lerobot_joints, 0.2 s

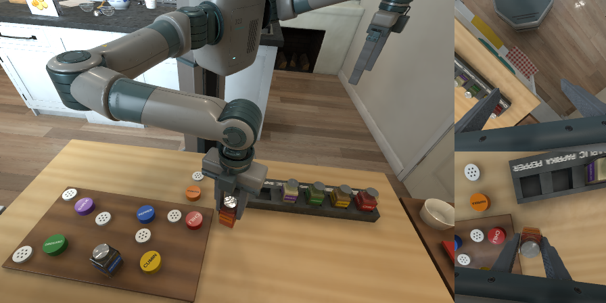R joints 89 77 -90 103 -91 89 -81, 520 -539 101, 0 -1 -100, 96 28 0, 44. L joints 112 12 -90 86 -69 97 -105, 586 -17 318, 0 0 -100, 0 100 0, 128. Torso joints 614. Base. Camera 703 -800 593, -45 58 -68, 76 65 5
{"right_j1.pos": 89.1, "right_j2.pos": 77.1, "right_j3.pos": -89.9, "right_j4.pos": 102.7, "right_j5.pos": -91.2, "right_j6.pos": 89.2, "right_j7.pos": -80.7, "right_grip.pos": 34, "left_j1.pos": 111.9, "left_j2.pos": 12.3, "left_j3.pos": -89.5, "left_j4.pos": 85.7, "left_j5.pos": -69.0, "left_j6.pos": 96.6, "left_j7.pos": -105.3, "left_grip.pos": 100, "t1.pos": 614.2, "forward.pos": 0.0, "left.pos": 0.0, "turn_left.pos": 0.0}

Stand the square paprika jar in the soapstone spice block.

{"right_j1.pos": 90.1, "right_j2.pos": 71.2, "right_j3.pos": -90.6, "right_j4.pos": 109.3, "right_j5.pos": -90.3, "right_j6.pos": 89.6, "right_j7.pos": -77.9, "right_grip.pos": 26, "left_j1.pos": 112.0, "left_j2.pos": 12.3, "left_j3.pos": -89.5, "left_j4.pos": 85.7, "left_j5.pos": -68.9, "left_j6.pos": 96.6, "left_j7.pos": -105.3, "left_grip.pos": 100, "t1.pos": 613.7, "forward.pos": 0.0, "left.pos": 0.0, "turn_left.pos": 0.0}
